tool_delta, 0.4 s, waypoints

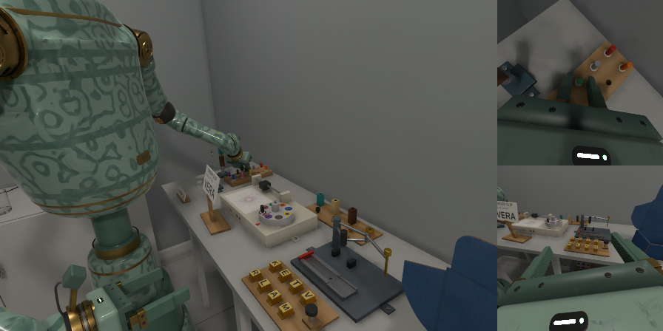R -174 369 412, 77 8 63, 63 -25 -74, 110. L -55 499 1298, 27 78 56, 90 1 -44, 26. Base. Camera 543, -3 35 94, 100 8 0

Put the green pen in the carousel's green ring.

R500500500 L507502491500500500474 B500500500
